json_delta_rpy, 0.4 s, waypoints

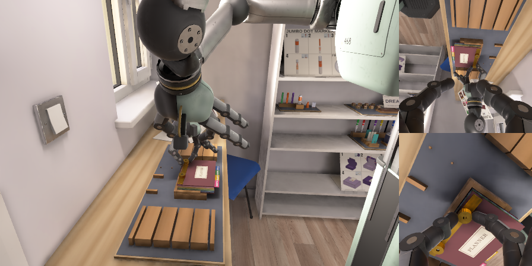R 566 -47 75, 0 1 -100, -78 -62 0, 17, tips 0 -19 145, 23 100 132, 0 16 146, -23 103 129. L 522 215 272, -1 -57 -82, 100 -2 0, 30, tips 0 25 145, 23 -103 129, 0 -23 146, -23 -102 129. Base. Camera 473 642 455, 7 -92 -38, -100 -7 0

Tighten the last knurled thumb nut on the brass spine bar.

{"right": {"position": {"x": 0.3, "y": -0.1, "z": -0.2}, "rotation": {"roll": -0.2, "pitch": 0.0, "yaw": -47.3}, "grip": 0.00, "thumb": {"thumb_x": 0.0, "thumb_y": 22.9, "thumb_z": -11.2}, "index": {"index_x": 0.0, "index_y": -7.2, "index_z": 6.0}, "middle": {"middle_x": 0.0, "middle_y": -34.6, "middle_z": -19.7}, "ring": {"ring_x": 0.0, "ring_y": -7.8, "ring_z": 6.5}}, "left": {"position": {"x": -0.1, "y": -0.5, "z": 0.4}, "rotation": {"roll": 0.2, "pitch": 0.1, "yaw": -0.1}, "thumb": {"thumb_x": 0.0, "thumb_y": -0.1, "thumb_z": 0.1}, "index": {"index_x": 0.0, "index_y": 0.1, "index_z": 0.1}, "middle": {"middle_x": 0.0, "middle_y": -0.1, "middle_z": -0.1}, "ring": {"ring_x": 0.0, "ring_y": 0.1, "ring_z": 0.1}}, "base": {"forward": 0.0, "left": -0.4, "turn_left": 0.0}}
